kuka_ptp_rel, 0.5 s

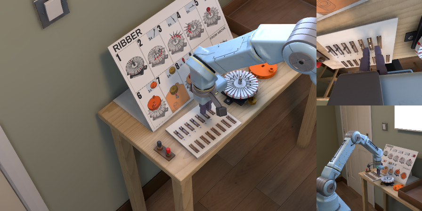R joints -19 42 -6 90 -9 56 -1, 606 149 804, 0 0 -100, -6 -100 0, 12. Torso joints 397. Camera 4 796 1887, 51 -40 -77, -69 -72 -8

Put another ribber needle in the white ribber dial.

PTP_REL {A1 0.33, A2 0.76, A3 0.16, A4 0.61, A5 0.50, A6 -1.60, A7 0.03}
